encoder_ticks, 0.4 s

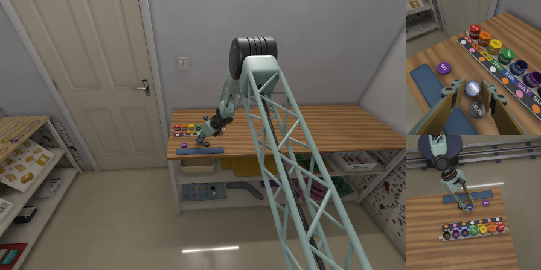R joints -2 63 86 83 21 -116, 1056 159 50, 43 38 -82, 66 -75 0, 42. Torso joints 208. Camera 66 205 870, 78 -5 -62, -6 -100 0
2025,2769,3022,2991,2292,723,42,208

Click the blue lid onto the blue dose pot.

2052,2813,2834,2690,2393,989,32,208
